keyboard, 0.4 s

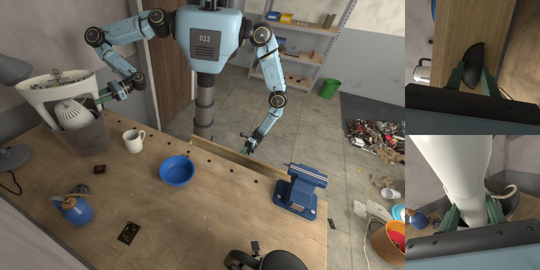R -459 477 700, -81 14 -57, -58 0 82, 49. L 262 834 685, -68 13 -72, 7 99 10, 34. Camera 882, 3 70 72, 100 -5 0

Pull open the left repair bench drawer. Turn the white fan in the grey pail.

R> d17 r1 s18 e7 x10 L> d21 w41 x34
